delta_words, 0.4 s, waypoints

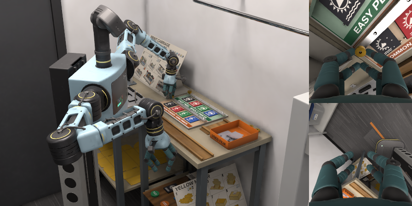R 15 827 1190, 17 98 -4, -96 17 23, 30, tips 19 -23 131, 19 23 131, -19 23 131, -19 -23 131. L 66 988 2122, -8 100 3, -32 0 -95, 20, tips 18 18 131, 19 -18 131, -19 -7 127, -19 6 127. Base. Camera 1018, -1 44 90, 100 2 0

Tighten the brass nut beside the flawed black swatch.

R near 1 tipaway 0 open 1t500500500i500501501m500500500r500499499 L near 12 ccw 39 open 6t500502500i500497500m500495500r500505500 B500500500
